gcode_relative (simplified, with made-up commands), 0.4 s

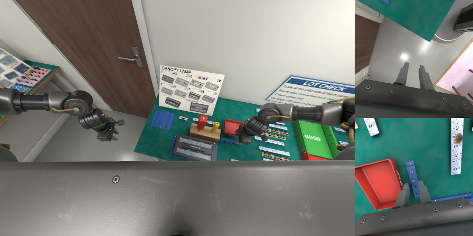R 356 -380 60, 0 0 -100, -97 25 0, 24. L 351 349 141, 0 0 -100, -100 -1 0, 27. Base. Camera 115 0 781, 48 0 -88, 0 -100 0

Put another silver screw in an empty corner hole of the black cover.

T1 G91 G1 X0.0 Y-0.2 Z-26.8
